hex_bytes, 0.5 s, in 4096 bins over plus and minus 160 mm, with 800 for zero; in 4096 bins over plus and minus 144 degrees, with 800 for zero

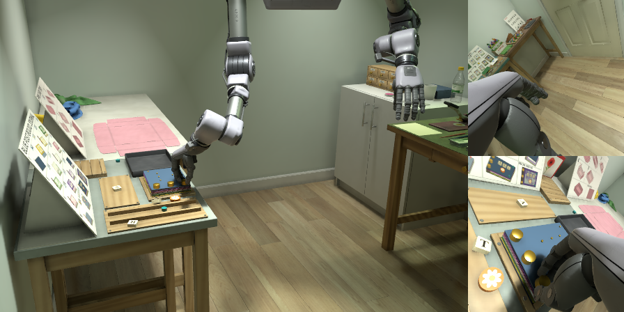R -159 551 1327, 0 100 0, -78 0 63, 13, tips 14 33 124, 22 60 125, 5 62 125, -12 43 56, -28 40 51. L 500 329 1331, 0 100 0, 17 0 98, 96, tips 15 12 123, 26 -105 124, 5 -106 125, -16 -106 122, -40 -102 103. Base. Camera 595, 0 33 94, 100 0 0

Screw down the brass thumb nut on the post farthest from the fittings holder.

8057FE800802809836FFF80980F80480B80E80C8007F47FC800800800800800800800800800800800800000800800800800800800800800800800800800800800800800800800
